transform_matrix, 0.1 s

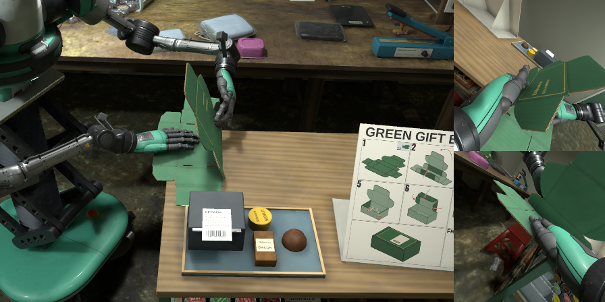R 468 45 771, 25 29 -92, 60 70 39, 29, tips 56 104 74, 26 143 97, 4 153 102, -18 145 97, -40 122 85. L 532 156 895, -41 -82 -40, -91 39 12, 0, tips 55 -104 74, 21 -106 124, 4 -106 126, -13 -106 122, -36 -113 96. Base. Camera 976 -828 1639, -27 72 -64, 92 39 6
right matrix: -0.762 0.597 0.253 0.468 0.648 0.702 0.295 0.045 -0.001 0.388 -0.922 0.771; gripper: 0.029; thumb: 0.056 0.104 0.074; index: 0.026 0.143 0.097; middle: 0.004 0.153 0.102; ring: -0.018 0.145 0.097; little: -0.040 0.122 0.085
left matrix: -0.054 -0.912 -0.406 0.532 -0.411 0.390 -0.824 0.156 0.910 0.122 -0.396 0.895; gripper: 0.000; thumb: 0.055 -0.104 0.074; index: 0.021 -0.106 0.124; middle: 0.004 -0.106 0.126; ring: -0.013 -0.106 0.122; little: -0.036 -0.113 0.096
base: 0.000 0.000 0.000

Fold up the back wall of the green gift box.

right matrix: -0.766 0.608 0.207 0.467 0.643 0.724 0.251 0.046 0.003 0.325 -0.946 0.759; gripper: 0.014; index: 0.028 0.140 0.100; middle: 0.006 0.140 0.114; ring: -0.017 0.143 0.099; little: -0.039 0.122 0.086
left matrix: -0.186 -0.893 -0.409 0.526 -0.500 0.444 -0.743 0.148 0.846 0.066 -0.530 0.887; gripper: 0.001; index: 0.021 -0.107 0.124; middle: 0.004 -0.105 0.125; ring: -0.012 -0.106 0.120; little: -0.036 -0.115 0.094
